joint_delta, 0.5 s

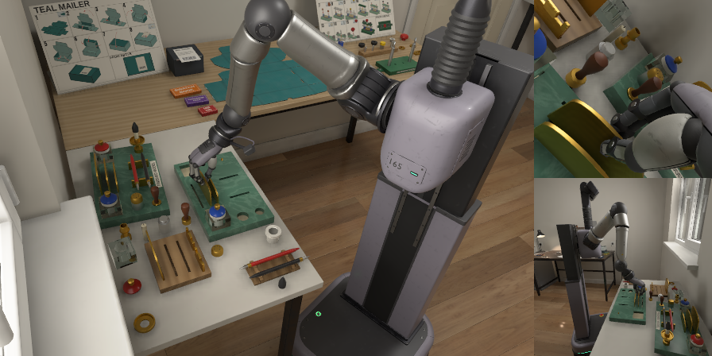R joints 139 29 -50 125 -52 41 24, 313 -439 75, -1 -2 -100, 94 -34 0, 0, tips 13 34 104, 19 45 105, 7 45 105, -8 36 46. Torso joints 749. Base. Camera 880 254 854, -58 -49 -65, -68 73 6

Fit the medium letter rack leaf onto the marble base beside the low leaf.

R499500502500501499500514t500492500i500508500m498508500r500499504 B500500500
